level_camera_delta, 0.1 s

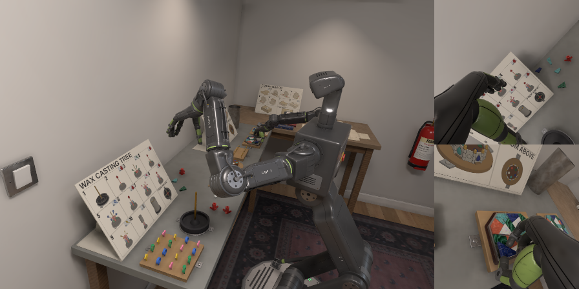R 332 699 1687, -1 100 1, -49 -1 87, 10, tips 18 29 107, 18 64 108, 6 45 63, -10 43 57, -21 41 51. L -87 376 915, -1 100 1, 84 1 -54, 96, tips 15 12 123, 21 -106 124, 4 -106 125, -13 -107 122, -28 -104 102. Base. Camera 736, 3 40 92, 100 -7 0

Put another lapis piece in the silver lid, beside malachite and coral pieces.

R499505500500499500490t500504498i501494497m500500500r499500499l500500500 L500500500 B500500500
